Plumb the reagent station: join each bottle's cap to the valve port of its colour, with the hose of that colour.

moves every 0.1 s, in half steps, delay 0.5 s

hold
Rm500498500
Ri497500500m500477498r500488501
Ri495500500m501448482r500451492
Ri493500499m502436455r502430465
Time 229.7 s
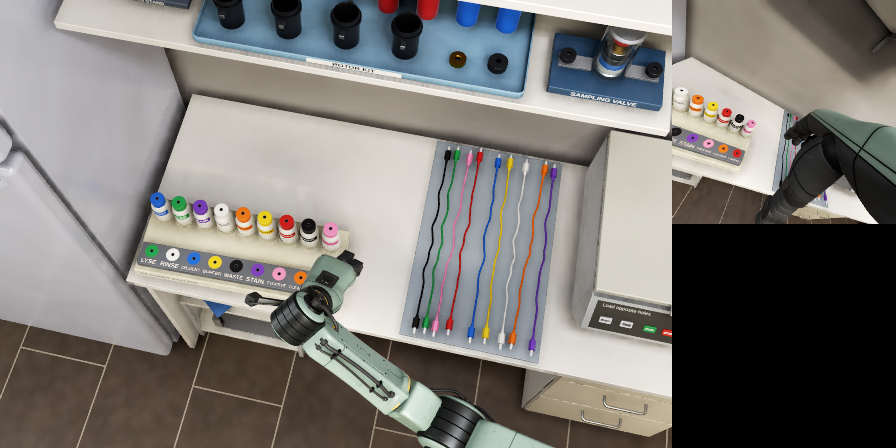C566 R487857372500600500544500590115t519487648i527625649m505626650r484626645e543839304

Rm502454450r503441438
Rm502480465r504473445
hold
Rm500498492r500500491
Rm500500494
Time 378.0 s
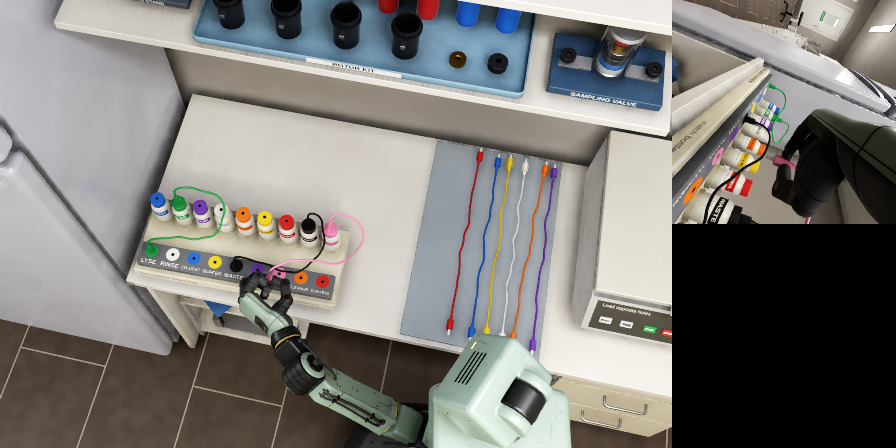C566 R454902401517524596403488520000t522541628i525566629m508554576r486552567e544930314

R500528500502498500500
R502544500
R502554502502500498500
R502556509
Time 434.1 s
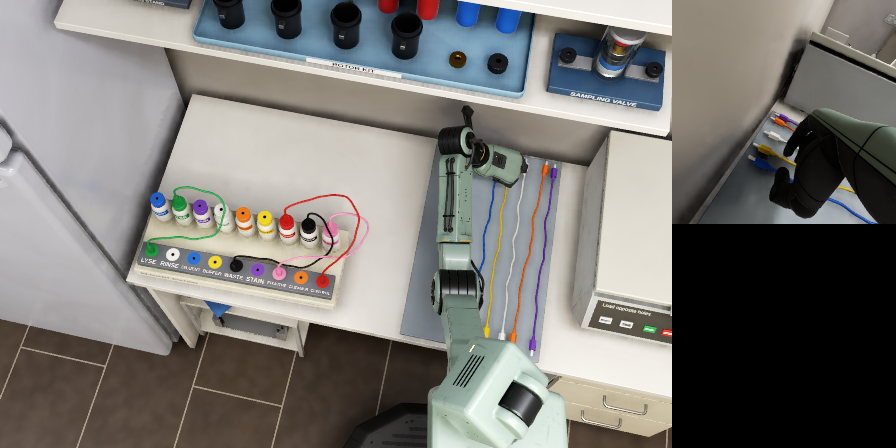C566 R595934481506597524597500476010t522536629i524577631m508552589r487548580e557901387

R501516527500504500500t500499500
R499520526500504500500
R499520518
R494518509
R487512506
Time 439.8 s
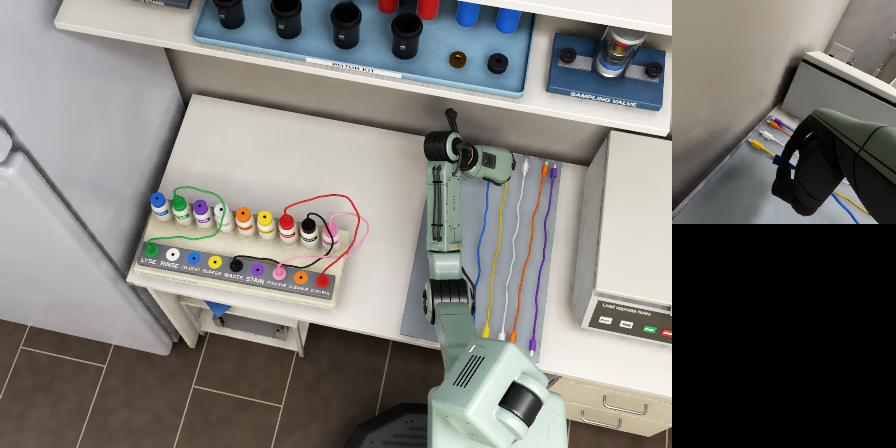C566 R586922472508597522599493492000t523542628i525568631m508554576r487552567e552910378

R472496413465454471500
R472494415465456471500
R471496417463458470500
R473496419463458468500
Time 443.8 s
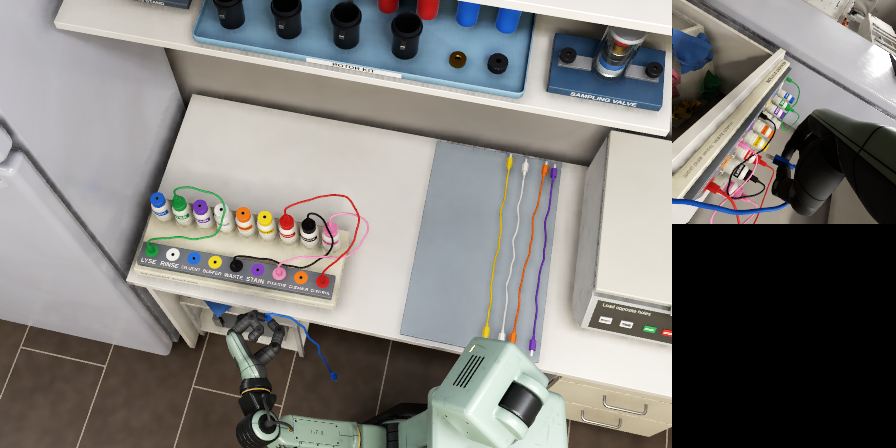C566 R449901378550517585413501550000t523542628i525568631m508554576r487552567e518929312

R387464545493488505500
R392466550495488505500
R402470562497490504500
R410476576498492502500
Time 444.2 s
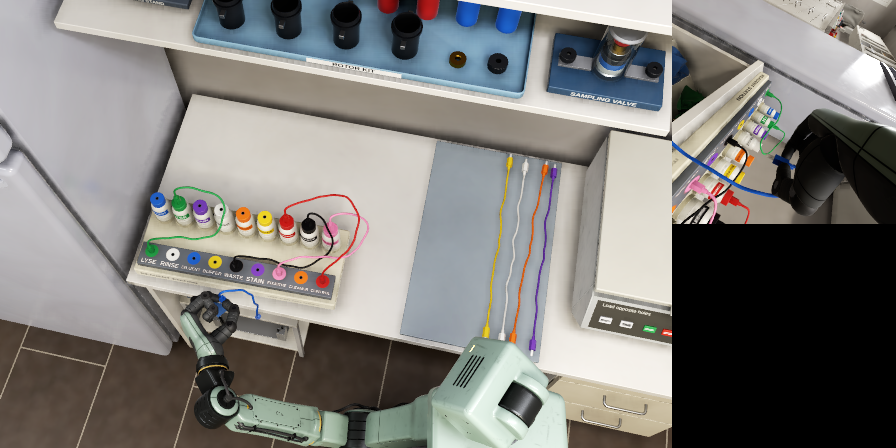C566 R424894387542521588410501543000t523542628i525568631m508554576r487552567e499919317

R422482589
R437488592
R455496593
R472502592
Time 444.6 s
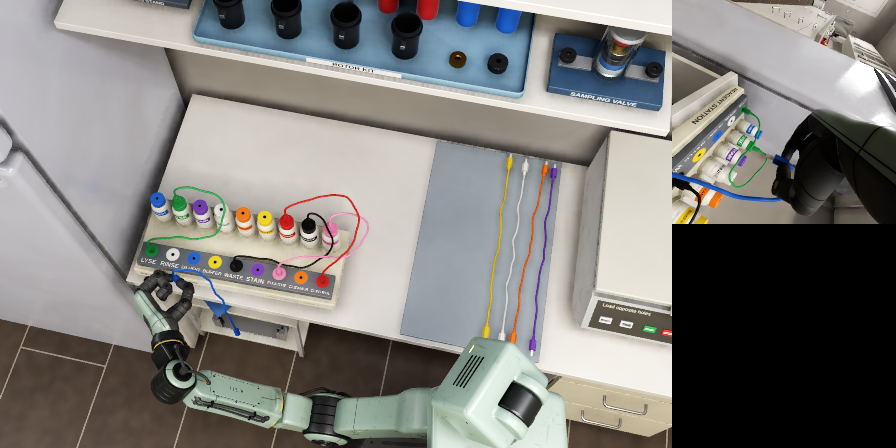C566 R401886397537525590407501538000t523542628i525568631m508554576r487552567e482904324

R490510592
R501514590
R505516589
R505514587
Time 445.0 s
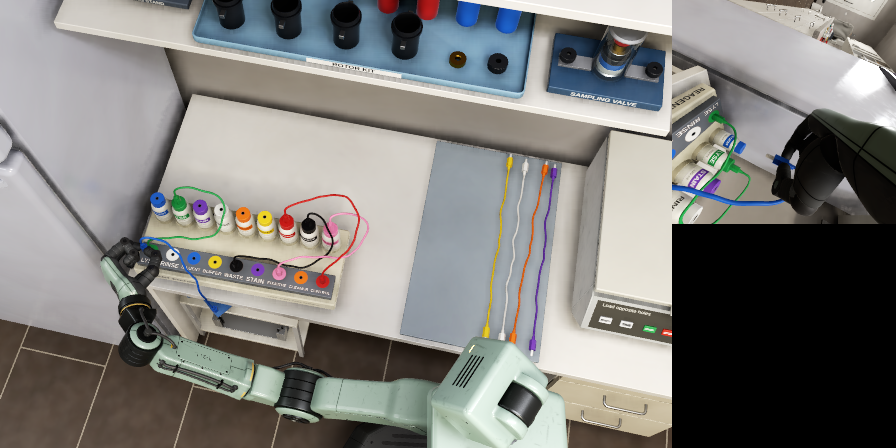C566 R385883416536526590407501536000t523542628i525568631m508554576r487552567e472888334

R504514582
R505510568
R503506539
hold
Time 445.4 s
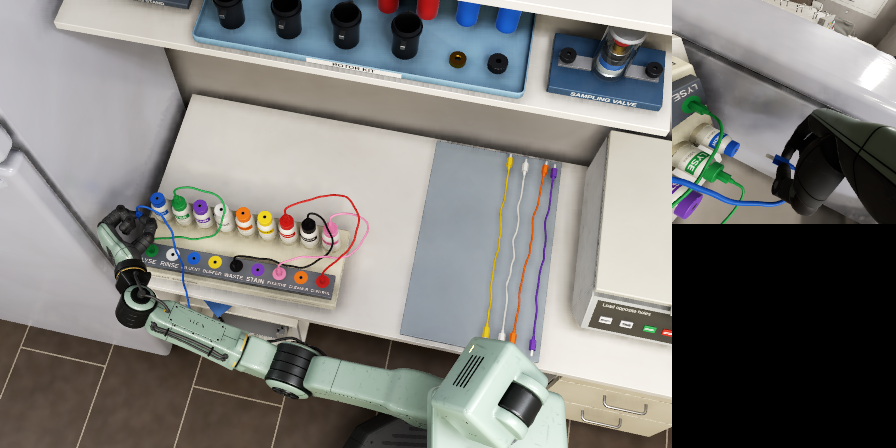C566 R383885435535526590407501536000t523542628i525568631m508554576r487552567e471881344

hold
hold
hold
R502502513
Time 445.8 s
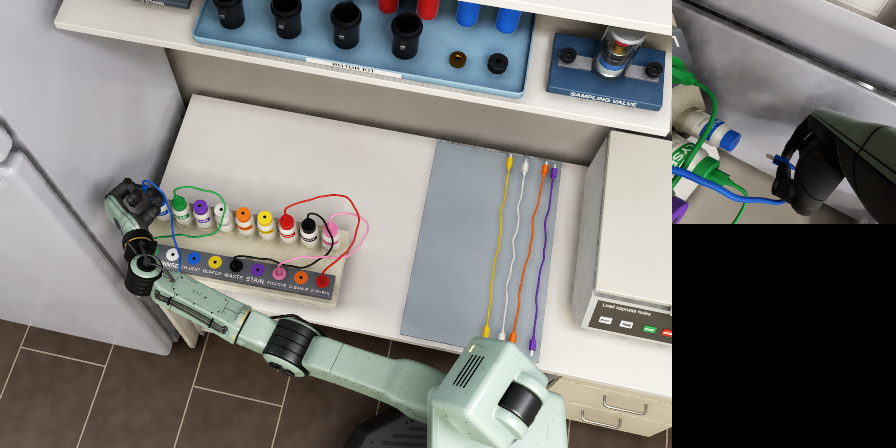C566 R384888451535526590407501536000t523542628i525568631m508554576r487552567e470874352

R502502521
R501502516
hold
R500498500t504523487i506476482
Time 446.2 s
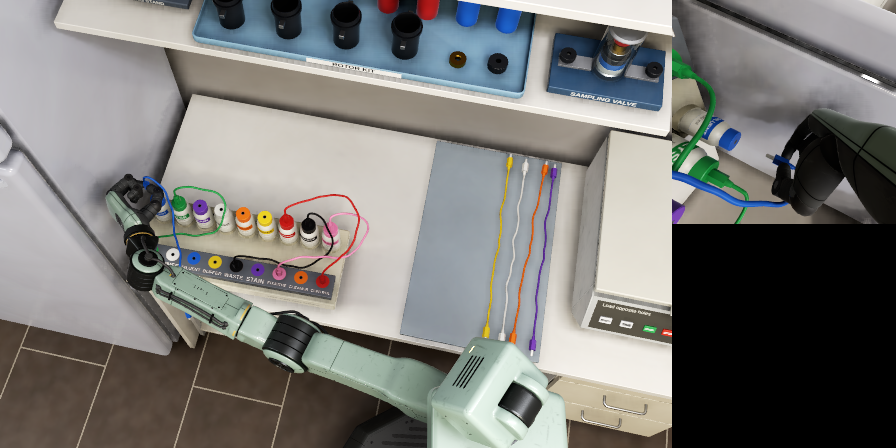C566 R384888451534526590406501535000t523542628i525568631m508554576r487552567e470874352

hold
hold
hold
R500498500e500508500
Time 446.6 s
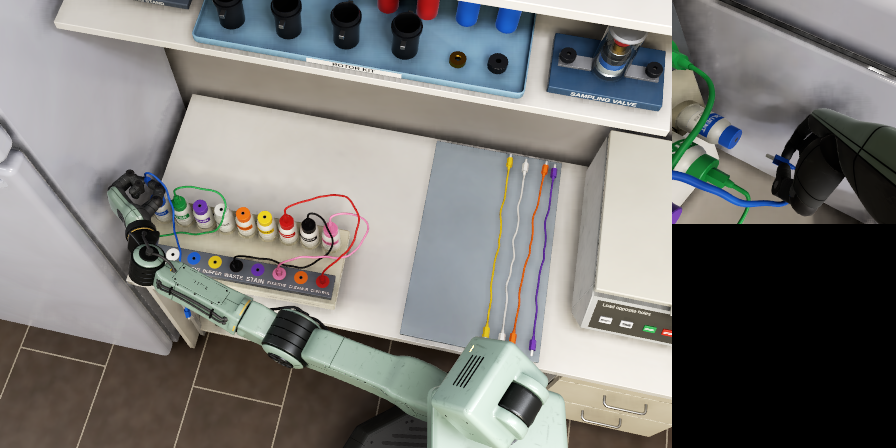C566 R384889455534526590406501535000t523542628i525568631m508554576r487552567e470871354

Re500516500
Re500522500
Re500524500
Re498526502
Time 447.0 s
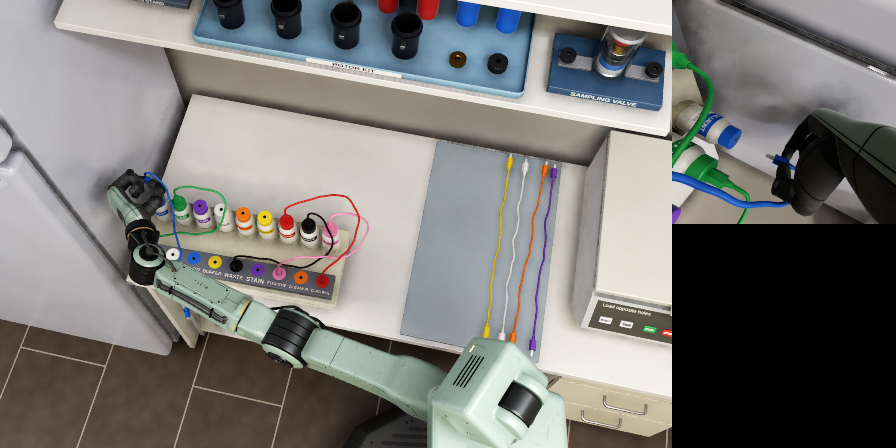C566 R384889455534526590406501535000t523542628i524568631m508554576r487552567e470871354

R500498500e498524502
Re500516500
hold
hold
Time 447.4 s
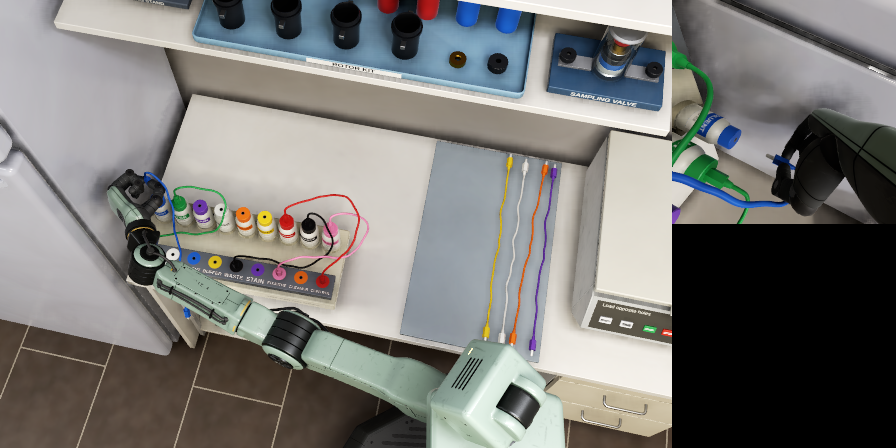C566 R384889454534526590406501535000t523542628i524568631m508554576r487552567e470876354

hold
R500502500t504526485i506474483
hold
hold
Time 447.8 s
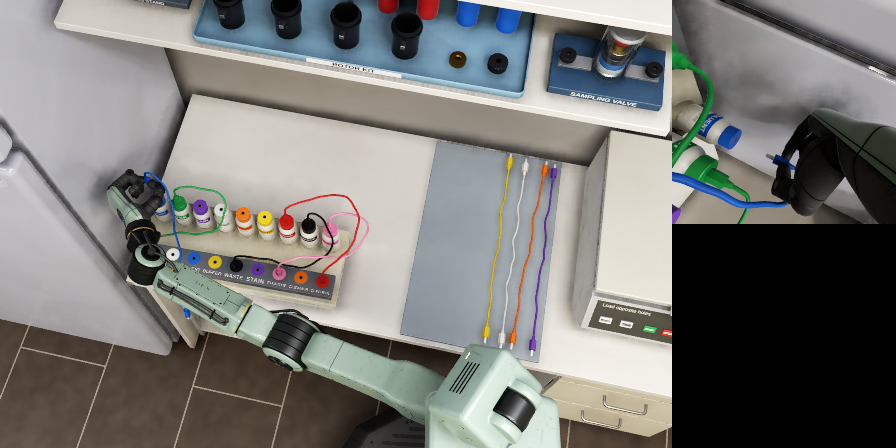C566 R384888455534526590406501535000t523542628i524568631m508554576r487552567e469879354

hold
R503512496500500502500
R503526494498500502500
R503540494498500502500
